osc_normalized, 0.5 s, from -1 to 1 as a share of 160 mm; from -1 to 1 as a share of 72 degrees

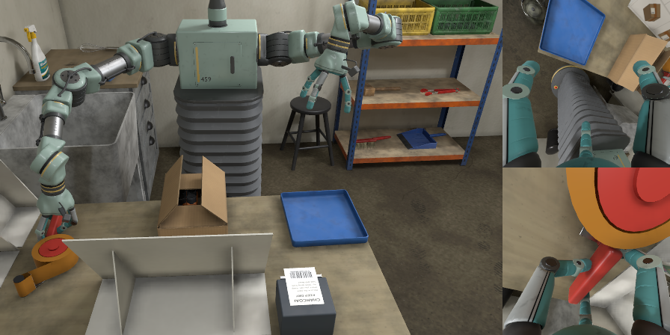R 598 -444 873, -2 -12 -99, 13 -98 12, 68, tips 0 1 135, 35 30 147, -69 37 146. L 414 309 1193, 17 -24 -96, 83 -49 27, 142, tips 0 82 146, 71 -41 146, -71 -41 146. Base. Camera 1577 86 1695, -85 2 -53, 2 100 0

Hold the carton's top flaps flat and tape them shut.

[-0.050, 0.061, 0.037, 0.011, 0.018, -0.027, 0.24, 0.000, 0.000, 0.000, 0.000, 0.000, 0.000, 0.000, 0.000, 0.000, 0.001, -0.002, 0.000, 0.000, 0.000, 0.000, -1.00, 0.000, 0.000, 0.000, 0.000, 0.000, 0.000, 0.000, 0.000, 0.000, 0.000, 0.000, 0.000]
